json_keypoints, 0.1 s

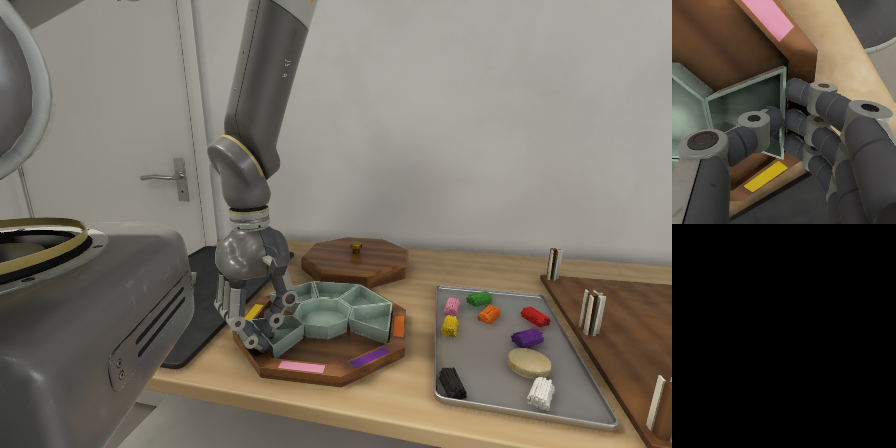R 390 -100 864, -1 -1 -100, -51 86 0, 0, tips 0 -13 176, 30 9 178, 0 10 178, -30 10 178. Base. Camera -155 -222 1193, 96 -1 -27, -2 -100 -2
{"arm": {"points": [391.2, -99.1, 983.7, 395.0, -109.0, 863.7, 384.8, -91.8, 863.7], "thumb": [0.0, -12.6, 175.6], "index": [30.3, 8.6, 178.1], "middle": [0.0, 9.5, 177.8], "ring": [-30.3, 10.3, 177.6]}, "base": [0.0, 0.0, 0.000]}

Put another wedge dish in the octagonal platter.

{"arm": {"points": [390.9, -98.0, 982.6, 395.7, -109.4, 862.7, 383.8, -89.5, 862.6], "thumb": [0.0, -15.6, 175.6], "index": [30.3, 11.6, 178.1], "middle": [0.0, 12.5, 177.8], "ring": [-30.3, 13.3, 177.6]}}
